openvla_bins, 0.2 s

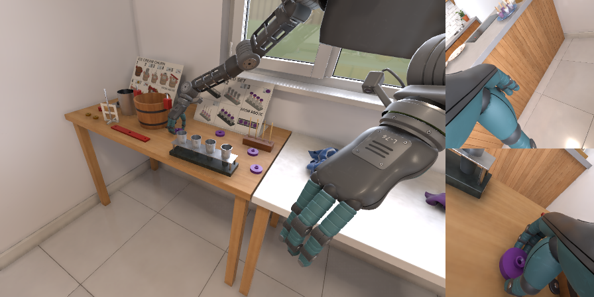R -243 -100 1145, -6 84 53, -65 37 -66, 50, tips 15 13 125, 24 78 126, 6 77 125, -10 40 66. L 133 97 281, -6 84 54, 89 -20 41, 96, tips 15 12 123, 21 -106 124, 4 -106 125, -13 -107 122. Base. Camera 562, 6 -84 -54

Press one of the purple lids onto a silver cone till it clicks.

128 128 128 128 128 128 81 130 147 123 128 118 126 128 119 126 128 128 126 128 128 128 128 128 128 255 128 128 128 128 128 128 128 128 128 128 128 128 128 128 128
